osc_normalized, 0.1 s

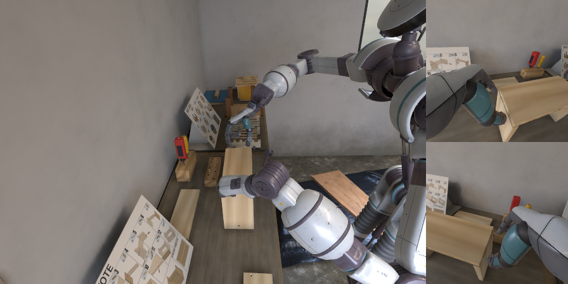R 603 -183 1051, 1 44 -90, 100 -1 0, 41, tips 22 16 153, 21 100 155, 8 54 93. L 605 172 1051, 0 -57 -82, -100 2 -1, 41, tips 21 -16 153, 21 -100 154, 8 -55 93. Base. Camera 536 945 1704, 14 -86 -49, -99 -11 -9

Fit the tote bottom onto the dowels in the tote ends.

[0.000, 0.000, 0.031, 0.000, 0.000, 0.000, 0.32, 0.000, 0.000, 0.000, 0.000, 0.000, 0.000, 0.000, 0.000, 0.000, 0.000, 0.000, 0.034, 0.000, 0.000, 0.000, 0.31, 0.000, 0.000, 0.000, 0.000, 0.000, 0.000, 0.000, 0.000, 0.000, 0.000, 0.000, 0.000]
